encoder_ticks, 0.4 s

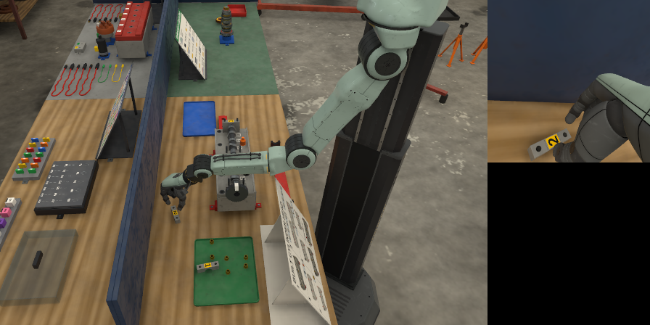R joints 57 22 61 -17 -48 38, 412 -556 63, 11 0 -99, 7 -100 0, 22, tips 19 27 149, 20 83 150, 8 53 89, -13 49 80. Torso joints 838. Base. Camera 1145 248 1247, -62 -41 -67, -56 83 2
2700,2293,2746,1857,1498,2484,22,19,27,149,20,83,150,8,53,89,-13,49,80,838,0,0,2048

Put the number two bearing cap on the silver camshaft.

2763,2311,2726,2079,1530,2069,16,20,33,148,21,78,149,8,52,89,-13,49,79,838,0,0,2048
